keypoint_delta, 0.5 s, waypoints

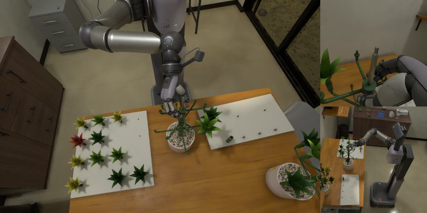R 32 459 231, 48 78 -41, -65 0 -76, 30, tips 12 18 105, 20 61 106, 5 61 105, -8 35 52. Base. Camera 807, -8 88 47, 100 9 0

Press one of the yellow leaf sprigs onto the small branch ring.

R461461524496498494501498502t500500500i499499500m500500500r500499503
